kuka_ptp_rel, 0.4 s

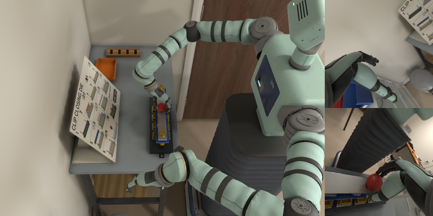R joints 64 40 -73 72 144 -101 -77, 428 -141 148, 1 1 -100, -82 57 0, 49, tips 12 8 104, 20 69 105, 5 71 106. L joints 86 86 -90 113 83 -58 73, 499 321 323, 0 0 -100, -100 0 0, 81, tips 13 10 103, 18 -89 104, 3 -90 105. Torso joints 368. Base. Camera 504 681 1195, -6 -61 -79, -100 3 5

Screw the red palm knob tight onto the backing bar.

R: PTP_REL {A1 3.55, A2 -5.50, A3 -3.32, A4 -5.31, A5 3.75, A6 -14.31, A7 -9.93}
R: GRIP(49.7)
L: PTP_REL {A1 0.09, A2 -0.01, A3 0.02, A4 0.13, A5 0.01, A6 -0.17, A7 0.17}
